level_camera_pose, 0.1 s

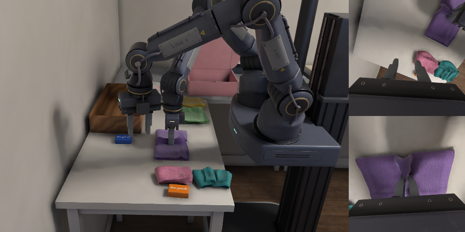R 7 583 1031, -1 100 0, -1 0 100, 9. L -88 439 833, -3 100 8, 94 0 35, 40. Base. Camera 1371, 1 42 91, 100 -3 0
R502646508499600500499500600009 L478610458497600508594500535040 B500500500

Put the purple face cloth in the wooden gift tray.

R502645508499600500499500600005
